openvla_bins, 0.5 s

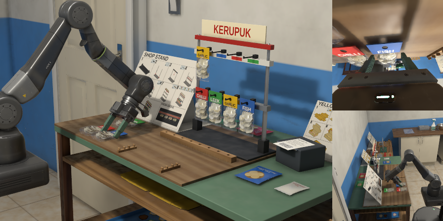R -213 84 1954, -52 82 -22, 63 20 -75, 76. Base. Camera 617, 1 -97 -26

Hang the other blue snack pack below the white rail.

127 131 128 128 128 128 140 128 128 128
